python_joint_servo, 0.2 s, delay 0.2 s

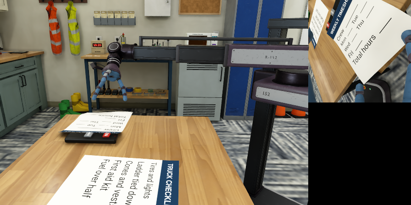R joints 56 189 184 49 -97 84, 638 -549 989, 55 52 -65, -47 -45 -76, 142, tips 0 -88 144, 71 41 147, -70 41 147. Torso joints 669. Camera 1148 289 1260, -65 -69 -31, -73 68 1
arm.servo_j([0.982, 0.189, 0.184, 0.855, -1.694, 1.461])
arm.gripper.move(0.142)
arm.move_thumb(0.000, -0.088, 0.144)
arm.move_index(0.071, 0.041, 0.147)
arm.move_middle(-0.070, 0.041, 0.147)
torso.move(0.669)

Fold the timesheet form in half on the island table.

arm.servo_j([0.975, 0.190, 0.185, 0.780, -1.678, 1.454])
arm.move_middle(-0.071, 0.041, 0.147)
